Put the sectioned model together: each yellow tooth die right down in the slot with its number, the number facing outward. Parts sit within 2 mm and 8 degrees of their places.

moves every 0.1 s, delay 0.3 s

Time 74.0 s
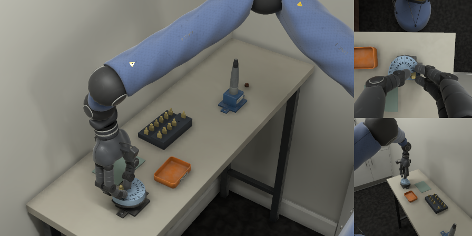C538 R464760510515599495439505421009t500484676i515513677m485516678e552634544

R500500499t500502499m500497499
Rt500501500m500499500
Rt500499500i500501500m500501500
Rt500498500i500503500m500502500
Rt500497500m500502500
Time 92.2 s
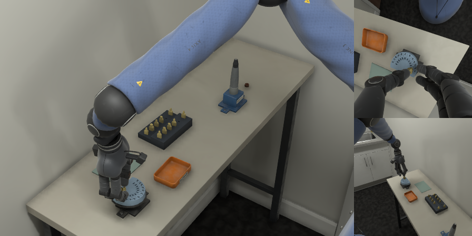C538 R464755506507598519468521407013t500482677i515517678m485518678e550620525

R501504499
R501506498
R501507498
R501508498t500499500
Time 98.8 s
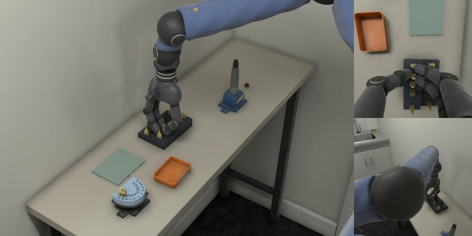C538 R490766580495600495423499563007t500485676i515513677m485516678e600651590

R500479498500499500500
R499472494500491500500e500483492
R497468488500481500500
R494472477500475500500
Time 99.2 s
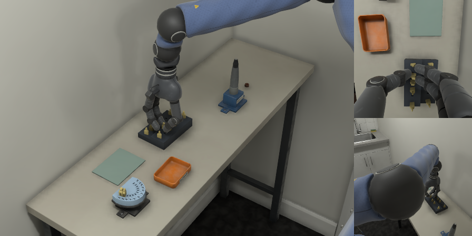C538 R490761580495600494422499563007t500485676i515513677m485516678e601648589

R492480469500472501500
R490487465500470501500e484485484
R490492463500470500500e481485482
R490495461500470500500e480489483
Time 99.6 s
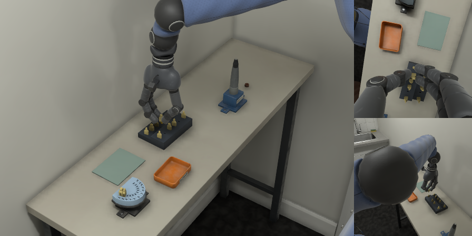C538 R487750571496600493405498532007t500485676i515513677m485516678e598639583

R489496461500470501500e480491484
R489498461499470501500e479492483
R490499461499471500500e478492481
R490499462499471500500e478492480
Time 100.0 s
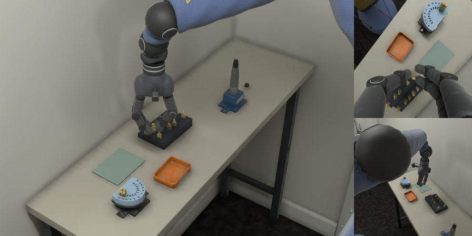C538 R482748555499600492401498487007t500485676i515513677m485516678e590633575

R489499461499470501500e478492479
R490499461499470501500e477492477
R490499461499471500500
R489500462499471500500
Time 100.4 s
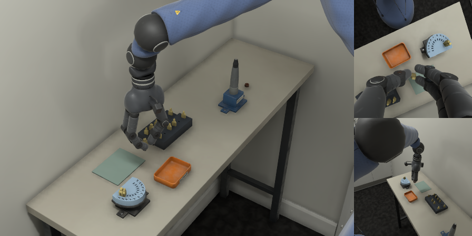C538 R477748539502600490417497445007t500485676i515513677m485516678e580628566

R489502462499470500500
R490505462499470500500e475493470
R491507463499471500500
R492512470499475501500
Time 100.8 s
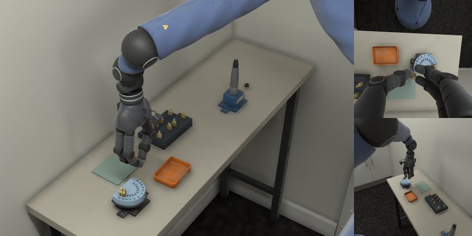C538 R473748522507599491450496414007t500485676i515513677m485516678e570624554

R495518480500480500500
R498518490500489500500
R499514496
R500507499
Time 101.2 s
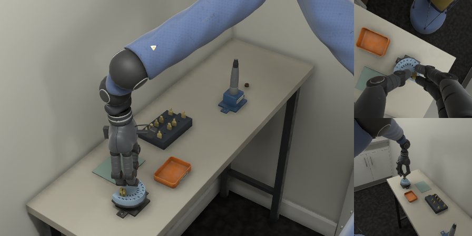C538 R469754510510599494486495401007t500485676i515513677m485516678e561623544

R501501499500500500500
hold
hold
R499500499499497502500
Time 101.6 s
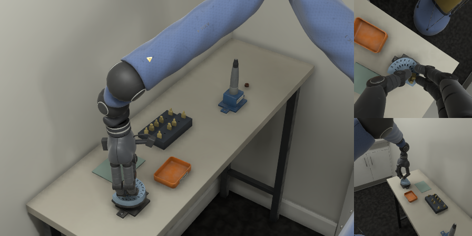C538 R469758510510599494489495401007t500485676i515513677m485516678e559625544

R498501500498495504500
R499502500498496503500
R500501500
R500501499
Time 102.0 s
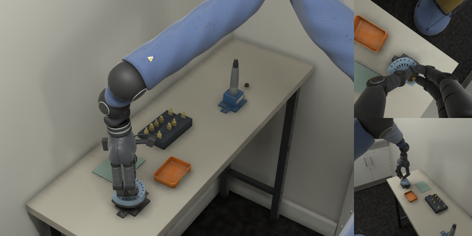C538 R469759510508599493493493401007t500485676i515513677m485516678e560625546

hold
R500501498
R500501499
hold
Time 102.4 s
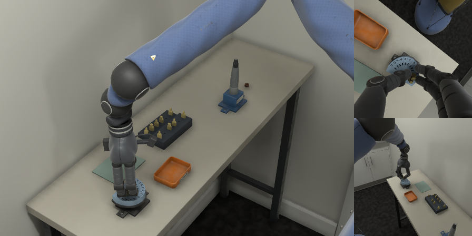C538 R468760510507599492494492400007t500485676i515513677m485516678e561626547

hold
R500499498
hold
hold
hold
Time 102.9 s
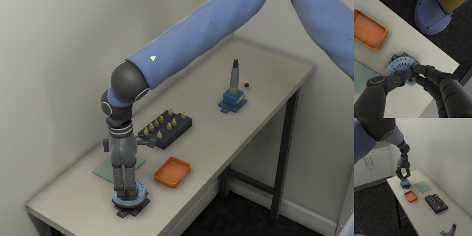C538 R468760510507599492494492400007t500485676i515513677m485516678e561626547

hold
R500500499t500501500
Rm500499500e499500498
Rt500499500i500501500m500501500
Rt500498500i500503500m500502500
Ri500502500m500502500
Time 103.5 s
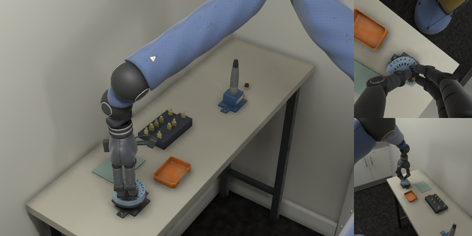C538 R468760510507599492494492400007t500485676i515513677m485516678e561626547

hold
Rt500498500i500501500
Ri500502501
R500497498t500498500i500503501
R500494498501500500500
R500491498503501501500
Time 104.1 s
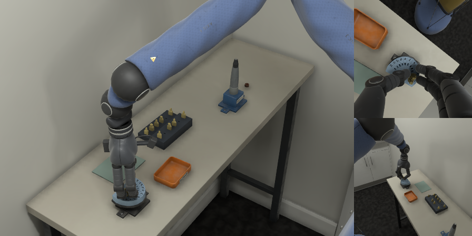C538 R468760510507599492494492400012t500482676i515515677m485518678e561626546

R500489497508503501500
R499489495513504501500
R498493493513504502500
R498497493512504502500
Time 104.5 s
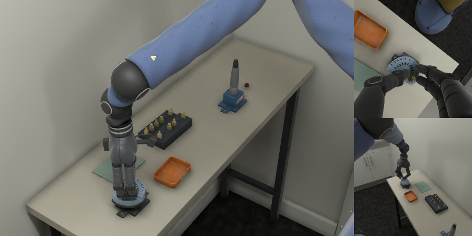C538 R468758510506600495493495400015t500480676i515518678m485518678e561623543

R499498495511504501500
R499498495510503501500
R500498496507501501500
R500499497503500500500
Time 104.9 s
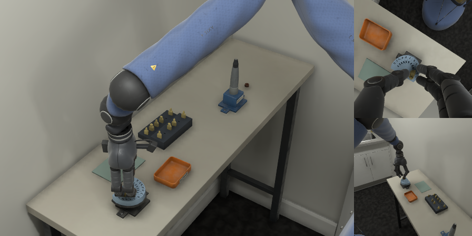C538 R468756508504599513487513402015t500480676i515518678m485519678e556618531

hold
hold
R501499500
hold
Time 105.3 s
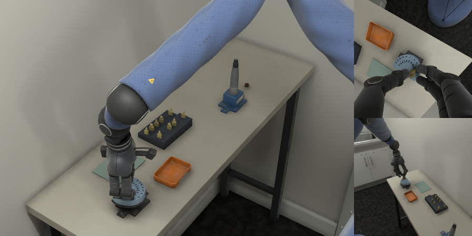C538 R467755507504598521485521403015t500480676i515518678m485519678e554617526

R501499499
R502499499
hold
hold
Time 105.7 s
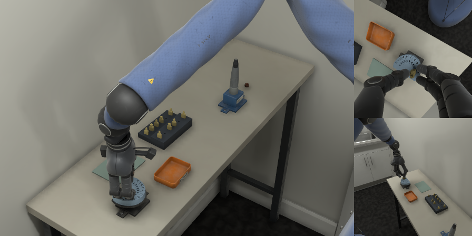C538 R467755508504598521485521403015t500480676i515518678m485519678e554617527

hold
R498498495
R497498492500501500500
R497498492e496501494
R498499493e497500495
